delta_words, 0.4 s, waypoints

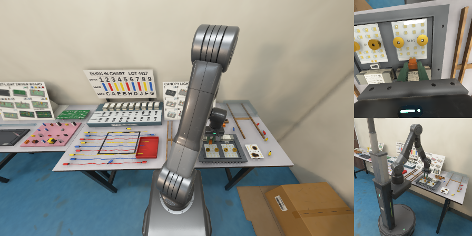R 219 650 442, 1 100 0, -100 1 0, 23. Base. Head 0 45. Camera 709, 0 71 71, 100 0 0

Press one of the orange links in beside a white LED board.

R left 1 down 13 near 1 tipaway 0 close 9 B500500500 E498500
